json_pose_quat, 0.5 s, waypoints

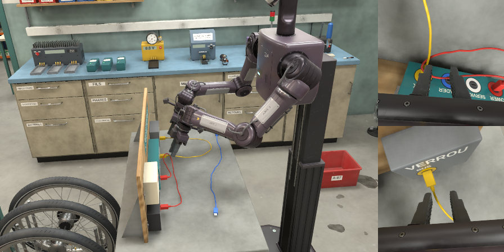R 516 -285 99, 40 -13 -91, -32 -95 -1, 29. L 531 -76 96, 42 4 -91, -10 99 -1, 29. Base. Camera 652 1341 974, -13 -88 -46, -99 16 -3
{"right": {"position": [0.516, -0.285, 0.099], "rotation": [0.032, 0.963, -0.159, 0.215], "gripper": 0.029}, "left": {"position": [0.531, -0.076, 0.096], "rotation": [0.218, -0.051, 0.975, 0.008], "gripper": 0.029}, "base": [0.000, 0.000, 0.000]}

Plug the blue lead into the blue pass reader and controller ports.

{"right": {"position": [0.411, -0.310, 0.113], "rotation": [0.095, 0.876, -0.429, 0.197]}, "left": {"position": [0.473, 0.052, 0.096], "rotation": [0.209, -0.284, 0.934, 0.060]}, "base": [0.000, 0.000, 0.001]}
